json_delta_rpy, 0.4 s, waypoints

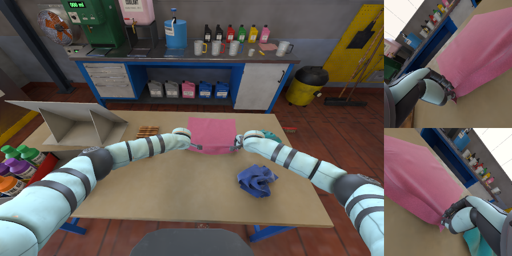R 536 -233 875, 0 0 -100, 100 -5 0, 0, tips 14 38 102, 18 47 104, 4 42 102. L 549 26 877, 0 0 -100, -100 4 0, 0, tips 14 -37 103, 19 -48 105, 3 -43 103. Base. Head 0 45. Camera 90 -2 1497, 69 0 -73, 0 -100 0

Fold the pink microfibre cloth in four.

{"right": {"position": {"x": -3.3, "y": 7.9, "z": 37.7}, "thumb": {"thumb_x": 3.1, "thumb_y": 27.2, "thumb_z": -17.3}, "index": {"index_x": -2.0, "index_y": -23.0, "index_z": -12.0}, "middle": {"middle_x": 1.0, "middle_y": -5.5, "middle_z": -3.7}}, "left": {"position": {"x": -4.2, "y": 8.6, "z": 37.8}, "rotation": {"roll": -0.5, "pitch": 0.6, "yaw": -0.5}, "thumb": {"thumb_x": 4.1, "thumb_y": -31.0, "thumb_z": -19.1}, "index": {"index_x": -2.9, "index_y": 24.0, "index_z": -12.1}, "middle": {"middle_x": 0.8, "middle_y": 7.9, "middle_z": -3.9}}, "base": {"forward": -0.1, "left": 0.0, "turn_left": 0.0}}
